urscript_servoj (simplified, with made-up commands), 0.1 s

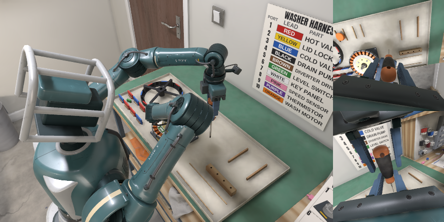R joints 131 -2 -121 112 -118 99 -46, 491 -42 220, 88 -40 -24, -41 -91 0, 28. L joints 118 -4 -96 51 -63 101 32, 501 -45 254, -1 0 -100, -41 -91 0, 52. Torso joints 334. Base. Camera 19 -561 878, 36 65 -67, 83 -55 -7
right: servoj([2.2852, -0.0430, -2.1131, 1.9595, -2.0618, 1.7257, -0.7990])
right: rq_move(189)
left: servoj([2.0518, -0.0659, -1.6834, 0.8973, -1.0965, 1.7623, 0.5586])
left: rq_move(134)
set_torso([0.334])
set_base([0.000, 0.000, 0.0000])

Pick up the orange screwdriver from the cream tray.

right: servoj([2.2855, -0.0435, -2.1130, 1.9597, -2.0618, 1.7267, -0.7986])
right: rq_move(255)
left: servoj([2.0441, -0.0585, -1.6856, 0.9156, -1.0993, 1.7506, 0.5666])
set_base([0.000, 0.000, -0.0003])
